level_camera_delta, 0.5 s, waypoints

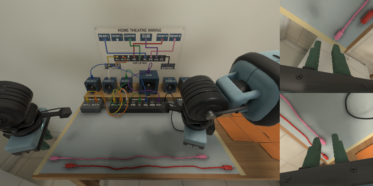R 175 331 188, 24 96 14, 33 -22 92, 23. L -318 339 175, -23 97 13, 29 19 -94, 23. Base. Head 0 37. Camera 429, 0 60 80, 100 0 0

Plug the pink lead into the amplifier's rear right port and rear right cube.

R555547472474474466500 L502540481477522535500
